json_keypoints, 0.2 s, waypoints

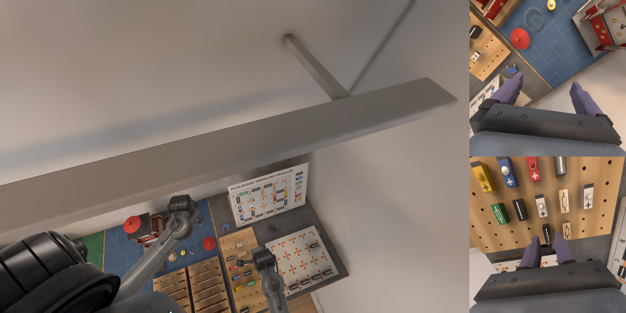R 252 -68 69, 0 0 -100, 64 77 0, 30. L 240 280 188, 0 0 -100, 0 100 0, 94. Base. Camera 216 35 1020, 42 26 -87, 54 -84 0
{"right": {"points": [252.4, -68.2, 188.8, 236.3, -87.5, 68.9, 268.2, -49.0, 68.8]}, "left": {"points": [240.0, 280.8, 307.6, 239.7, 337.4, 187.4, 239.8, 223.4, 187.8]}, "base": [0.0, 0.0, 0.000]}

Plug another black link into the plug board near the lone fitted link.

{"right": {"points": [252.4, -68.2, 175.8, 236.3, -87.5, 55.8, 268.2, -49.0, 55.8]}, "base": [-0.1, 0.0, 0.000]}
